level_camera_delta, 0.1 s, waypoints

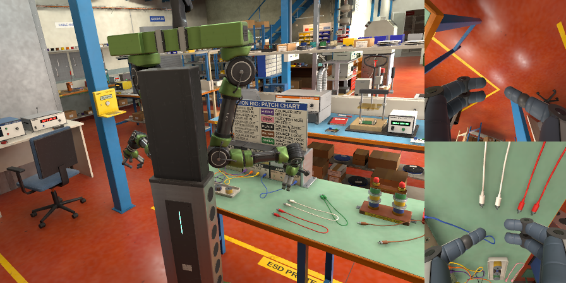R 317 734 1319, -20 97 11, -46 1 -89, 27, tips 0 -23 130, 12 21 131, -12 21 130. L -555 725 1703, -2 96 27, -100 0 -8, 27, tips 0 22 130, 12 -22 131, -12 -21 131. Base. Camera 838, -3 33 94, 100 9 0

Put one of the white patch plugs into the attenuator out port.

R502540489503528504501t500499500i500500500m500500500 L500500500500500500501t500500500i500499499m500500500 B500500500
